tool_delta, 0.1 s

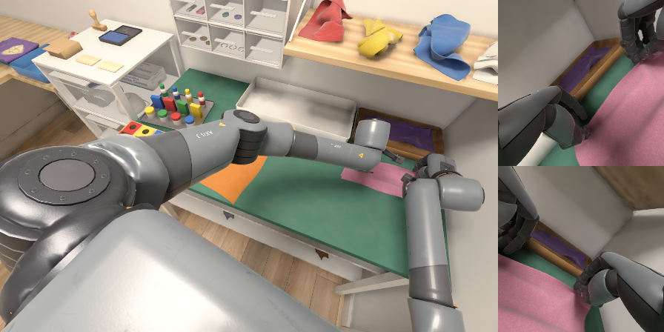R 537 571 361, 19 94 30, 51 -35 79, 0, tips 16 50 120, 24 53 124, 6 56 125, -13 49 121. L 393 595 446, 2 100 2, -61 3 -79, 13, tips 17 -34 123, 25 -64 125, 6 -63 125, -14 -63 121. Base. Camera 611, 0 83 56, 100 0 0

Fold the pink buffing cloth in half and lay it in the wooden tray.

R500500500t506523486i498481491m500487494r500500500 L500500500500500500511t499511502i500500500m500501500r500500500 B500500500
